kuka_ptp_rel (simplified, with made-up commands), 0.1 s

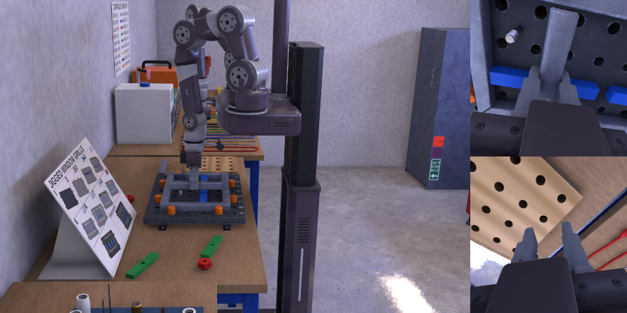R joints 53 45 19 123 -1 -7 -103, 224 -410 126, 0 0 -100, 77 -64 0, 35. L joints -30 16 77 97 2 -10 28, 226 93 87, 1 1 -100, 1 -100 -1, 25. Torso joints 869. Base. Camera 161 1751 692, -4 -96 -29, -100 4 2

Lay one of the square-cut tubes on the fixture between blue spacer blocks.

R: PTP_REL {A1 0.04, A2 0.02, A3 -0.01, A4 -0.02, A5 -0.09, A6 0.03, A7 0.04}
L: PTP_REL {A1 -0.03, A2 0.13, A3 0.05, A4 -0.09, A5 -0.05, A6 -0.08, A7 0.08}
L: GRIP(0.0)
